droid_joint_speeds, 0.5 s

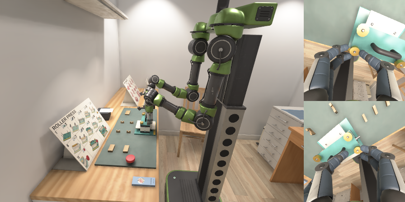R joints -7 -6 122 31 -90 133, 435 -122 1009, 0 0 -100, -49 -87 0, 28, tips 0 -23 146, 12 22 146, -12 22 147. L joints -23 -3 113 32 -85 130, 419 16 971, -1 1 -100, 22 -98 -1, 20, tips 0 20 143, 12 -22 147, -12 -14 145. Torso joints 750. Base. Camera 376 961 1510, 3 -93 -37, -100 -4 3

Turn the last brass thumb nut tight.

[0.05, 0.27, -0.49, 0.24, -0.48, -0.95, 0.77, 0.000, -0.002, 0.000, 0.000, 0.000, 0.000, 0.000, 0.000, 0.000, -0.10, -0.07, 0.03, -0.40, 0.29, 0.66, 0.80, 0.000, 0.011, 0.004, 0.000, 0.014, 0.002, 0.000, -0.012, 0.006, 0.000, 0.000, 0.000, 0.000]
